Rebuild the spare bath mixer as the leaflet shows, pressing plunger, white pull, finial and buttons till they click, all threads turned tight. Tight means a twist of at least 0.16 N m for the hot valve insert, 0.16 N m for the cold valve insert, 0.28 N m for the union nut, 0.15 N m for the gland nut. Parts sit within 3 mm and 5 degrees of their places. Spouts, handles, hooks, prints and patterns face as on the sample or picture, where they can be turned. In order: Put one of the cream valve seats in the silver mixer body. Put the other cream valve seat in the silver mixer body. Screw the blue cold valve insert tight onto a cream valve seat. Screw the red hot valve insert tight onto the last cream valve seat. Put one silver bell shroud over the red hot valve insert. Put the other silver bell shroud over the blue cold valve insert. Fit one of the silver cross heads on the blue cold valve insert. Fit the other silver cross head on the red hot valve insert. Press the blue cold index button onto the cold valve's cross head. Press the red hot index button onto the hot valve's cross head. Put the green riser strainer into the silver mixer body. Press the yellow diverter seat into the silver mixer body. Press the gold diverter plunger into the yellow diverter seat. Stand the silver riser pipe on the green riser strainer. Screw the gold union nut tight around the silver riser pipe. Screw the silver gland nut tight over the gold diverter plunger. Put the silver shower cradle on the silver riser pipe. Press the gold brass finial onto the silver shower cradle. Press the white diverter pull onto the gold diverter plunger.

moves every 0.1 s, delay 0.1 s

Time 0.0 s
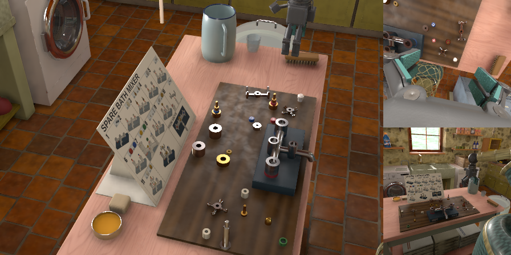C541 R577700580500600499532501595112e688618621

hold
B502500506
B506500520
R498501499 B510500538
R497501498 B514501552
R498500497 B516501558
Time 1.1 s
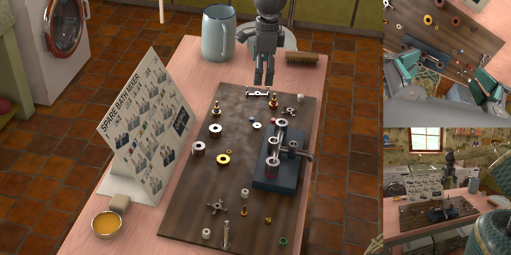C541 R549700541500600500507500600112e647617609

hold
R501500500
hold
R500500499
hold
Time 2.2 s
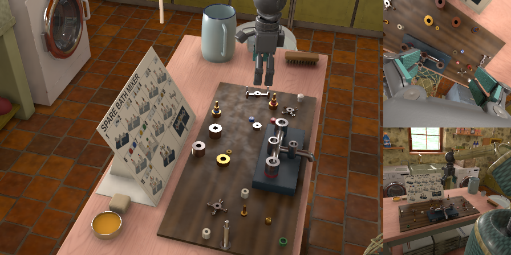C541 R549699541500600499507501600112e645617608

R483501459e475498470
R480506453e470500466
R479510452e469501463
R479512451e470503461
R479514450e470506460
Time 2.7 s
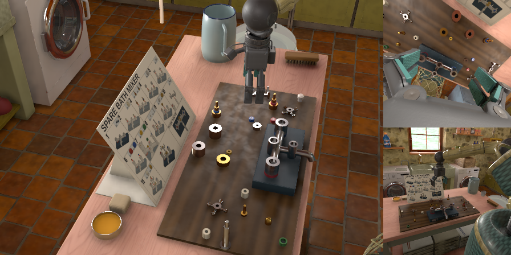C541 R540701520501600500507500600112e632616591

R478516450e470508460
R478517450499500500460e470510459
R479518451499500501460e472512460
R480519452500500501460e474514461
R480521453500500501460e474517460
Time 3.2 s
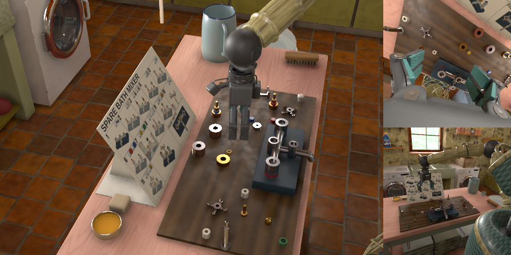C541 R528709493501600500507500600089e616621568

R480523454499500501467e475519461
R480525454e476521460
R481526456e477522460
R481529457e477526461
R481532458e478529462
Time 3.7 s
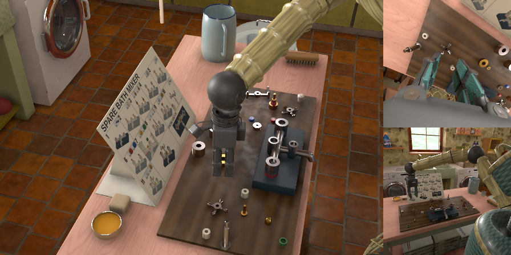C541 R518722468501600500507500600038e603631546

R483537461e479531464
R485539466e481530467
R488539474e484528474
R492537482e487524482
R496530491
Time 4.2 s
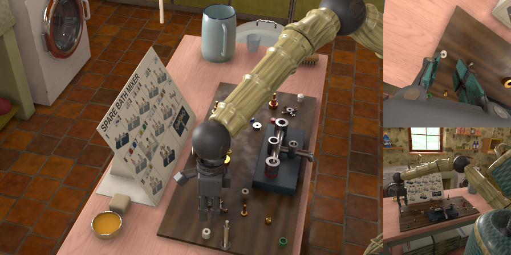C541 R509741449501600500507500600038e592647528

R498520497
R500510500500500500500
R500504500
hold
hold
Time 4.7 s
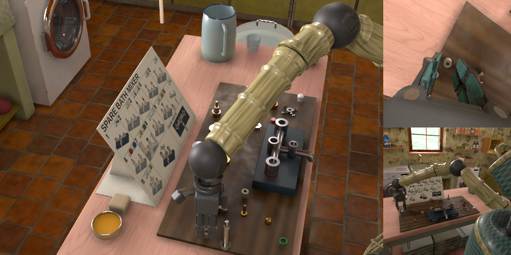C541 R508751446501600500507500600038e590653525

hold
hold
R500505501
R500509501
R500510501
R500507500
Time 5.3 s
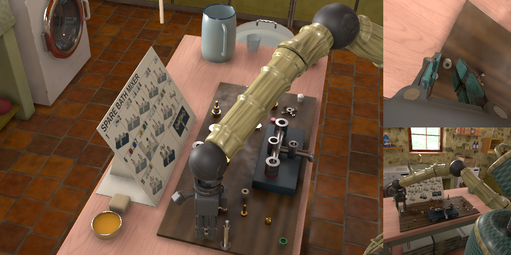C541 R508753446501600500507500600038e589654525

R501504500
R501503500
hold
hold
R500499500500501500462
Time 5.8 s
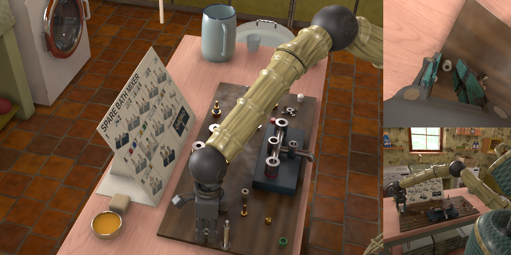C541 R508756446501600500507500600038e589655524

hold
hold
hold
hold
hold
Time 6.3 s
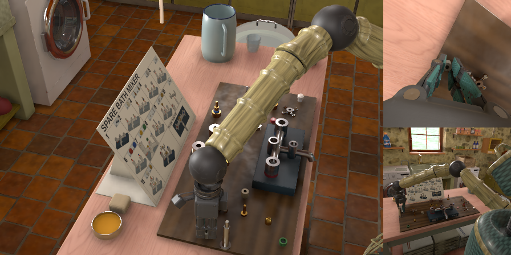C541 R508756447501600500508500600016e589654524

R500490500
R500479500
R503467502500498501500e507485507
R507461506500496500500e510480512
R517464517500496500500e514472522
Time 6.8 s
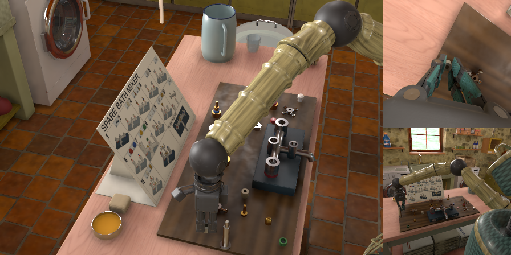C541 R509748447500600500507500600016e591651526

R526470527500496500500e518467533
R534479533500495499500e519468539
R536485536500495499500e520471540
R536490537500495499500e522473541
R537493538501495499500e522477540
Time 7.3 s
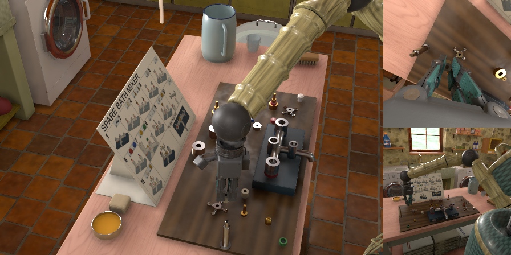C541 R522733461499600499499501600016e601634543

R537495538501496499500e522480539
R537498538500496499500e523482539
R537499538500495499500e523484539
R537500537501495499500e522486538
R533503533501496499500
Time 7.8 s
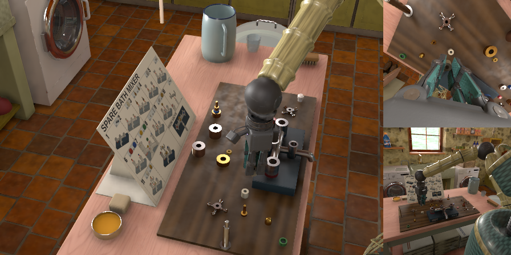C541 R542731481499600499490501599016e613623564

R529505529500496499500
R521507521500497499500
R513507514
R506505506501499499500
hold
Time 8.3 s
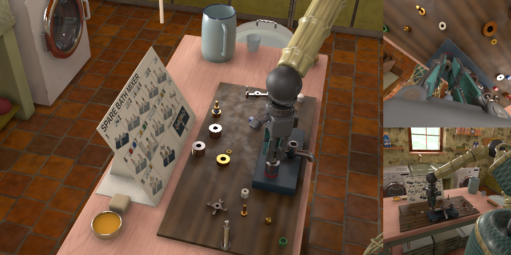C541 R555733495500600499484501599016e621619578

R500500499500500500500
hold
R500500500
R500501500
R500502499
R500503499
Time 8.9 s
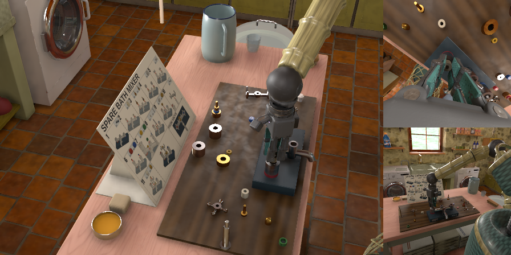C541 R556734495500600499483501599016e621619578

R500505500
R500506500
R500506500
R500506500e497504501
R500506500
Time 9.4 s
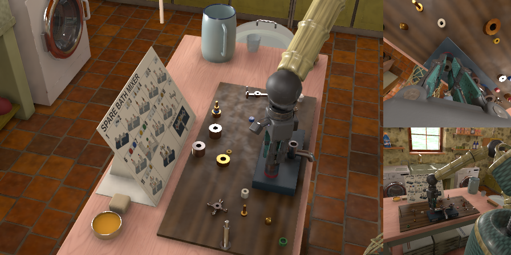C541 R556737495500600499483501599016e620619577

R500507500
R500507499
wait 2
R500502500
R500500500
hold
R500500499500500500516
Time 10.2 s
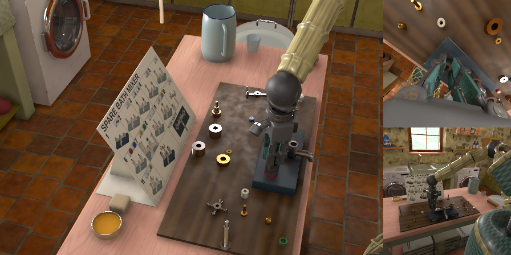C541 R556738495500600499483501599016e620620577

hold
hold
hold
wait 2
R499492500500497500500
R497484498500494500500
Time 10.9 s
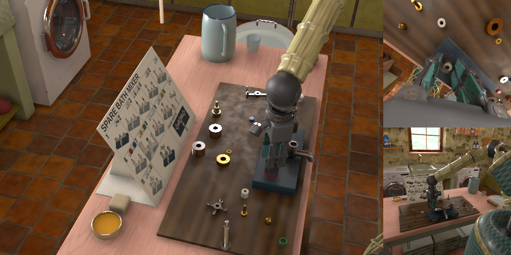C541 R556738495500600499483501599032e620620577

R489482492500491500500
R481486485500488500506e487510496
R474501481500486500500e477518490
R471515480500485500500e472522485
R473525481500485500500e470525484
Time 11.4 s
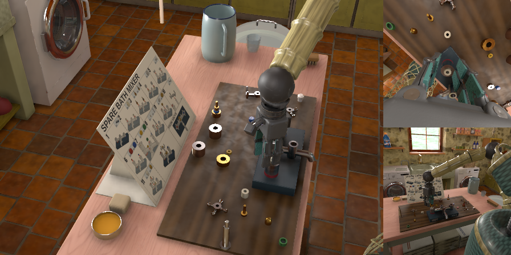C541 R548732489500600499466501594038e615624576

R477529483500485501500e472526486
R483530487500486501500
R488529491500488500500
R493522495499492500500
R498516498499494501500
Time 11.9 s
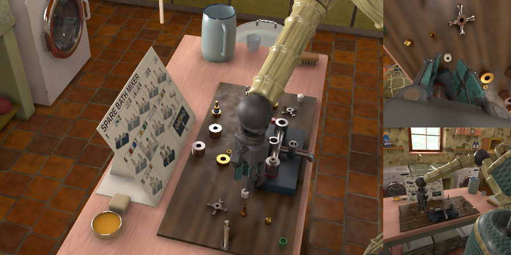C541 R537747482501600500443501582038e601637568

R500508500
hold
R500500499
hold
hold
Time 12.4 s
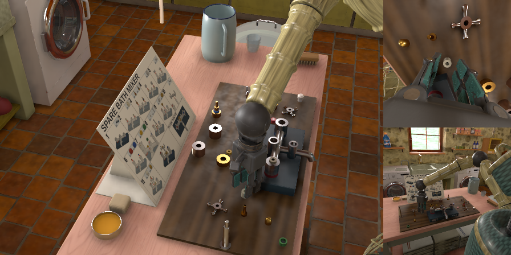C541 R536751481500600499438501579038e600639568

R501505500
R500509500
R500510499
R500507499e496505500
R501505500
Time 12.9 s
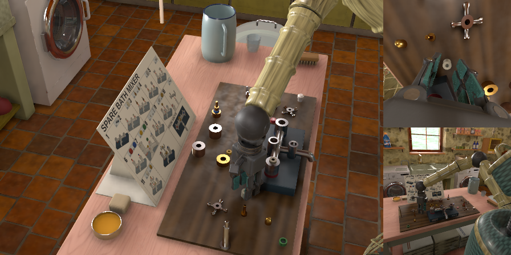C541 R536754481500600499438501579038e599640567

R500503500
hold
R500500500501500500500
R500499500501500500462
hold
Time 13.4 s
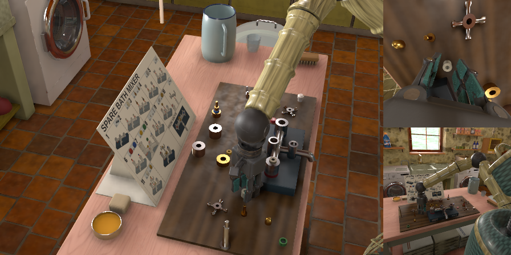C541 R536756481500600500438500579038e598641567

hold
hold
hold
hold
R501490501
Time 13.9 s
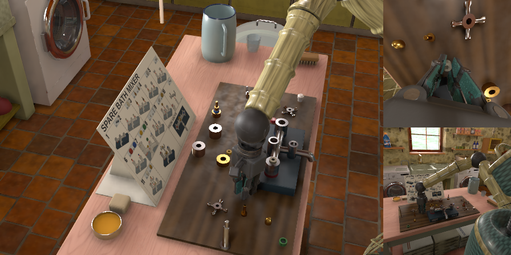C541 R536756481500600500438500579015e598641567

R501479502
R503467505500501500500e512487511
R506461509e516485515
R511458518500501500500e522481522
R516460526500502499500
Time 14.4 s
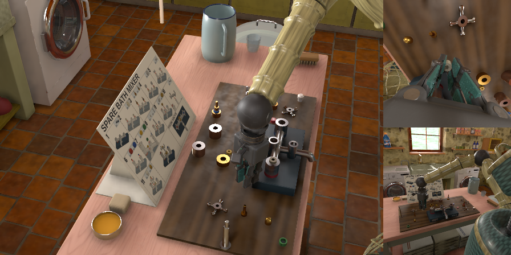C541 R537743483500600500439500579015e603636571

R519466533
R522475539500501499500
R524484543500502500500e530491540
R526490545e530495542
R526497546501501499500e529498541
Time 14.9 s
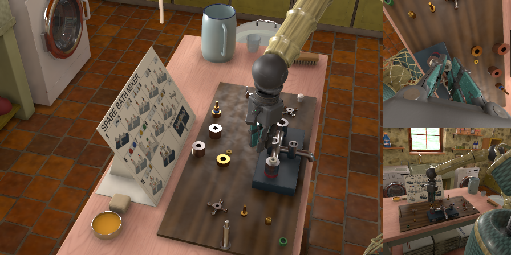C541 R548727501500600499441501581015e619627590

R526501545501502499500e528500539
R526506545e529502539
R525509545e528505538
R522512540500501499500e524507534
R519513533500502499500e521508528
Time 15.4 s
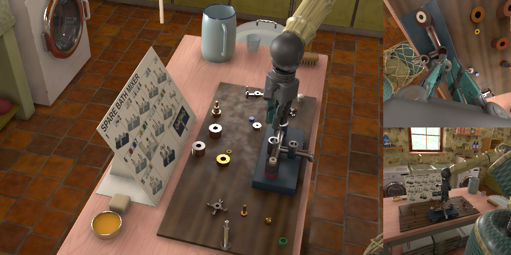C541 R562728526500600499443501582015e634627612

R514513523e513506518
R508511514e507505511
R503506506e502502504
R501502501e500501501
hold
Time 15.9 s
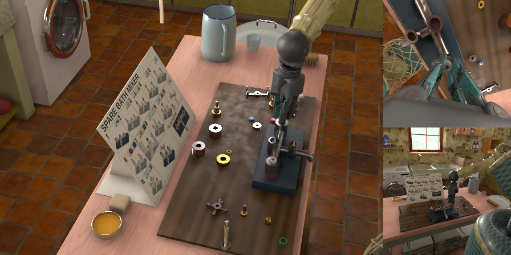C541 R568734537501600499445501583015e641630621

hold
hold
R500501500
R500502500
R500503500
R500505499
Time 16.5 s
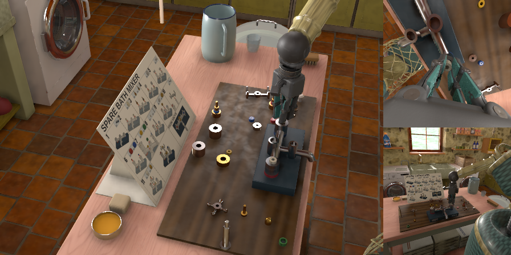C541 R568734537501600499445501583015e641630621

R500506499
R500505500
R501506500
R501508500
R500508500
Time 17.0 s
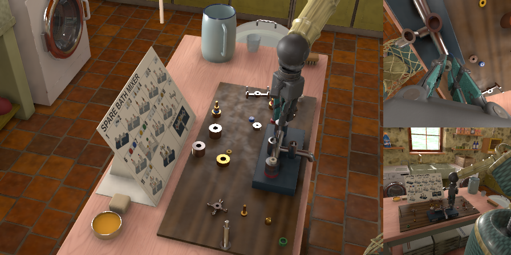C541 R568737537500600499445501583015e640631621

R500509499
hold
R501506500500500500500
hold
hold
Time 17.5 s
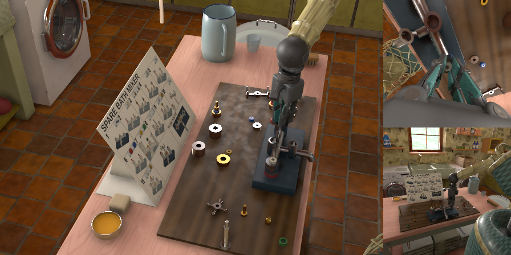C541 R568738537500600499445501583015e639631621

R500502499
R500501499
R500500499
R500500500500500500516
hold
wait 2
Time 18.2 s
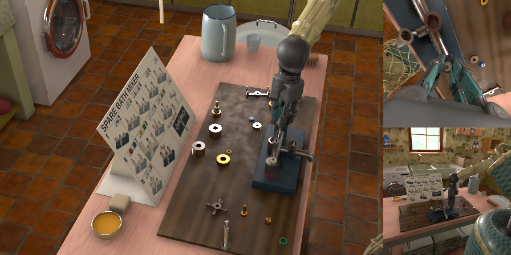C541 R568738537500600499445501583030e639631621

hold
hold
R501491499500497500500e503501503
R499482500500493500500e505502506
R488479508500483500500e502508511
R476482516500472500500e497516514
